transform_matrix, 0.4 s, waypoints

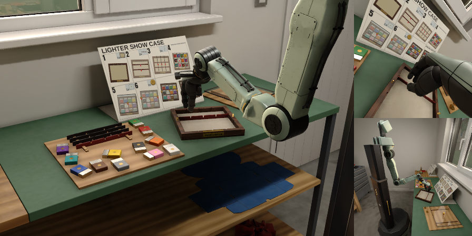R 397 -424 79, 2 -9 -100, 30 -95 10, 10, tips 20 41 148, 31 71 150, 8 70 149, -14 51 72. Base. Camera 339 965 629, 7 -91 -40, -100 -8 1
matrix: 0.955 0.296 0.024 0.397 0.297 -0.950 -0.094 -0.424 -0.005 0.097 -0.995 0.079; gripper: 0.010; thumb: 0.020 0.041 0.148; index: 0.031 0.071 0.150; middle: 0.008 0.070 0.149; ring: -0.014 0.051 0.072
base: 0.000 0.000 0.000

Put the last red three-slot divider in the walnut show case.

matrix: 0.893 0.449 0.037 0.526 0.450 -0.890 -0.077 -0.338 -0.002 0.086 -0.996 0.085; gripper: 0.011; thumb: 0.020 0.041 0.149; index: 0.030 0.071 0.150; middle: 0.008 0.071 0.149; ring: -0.014 0.048 0.079
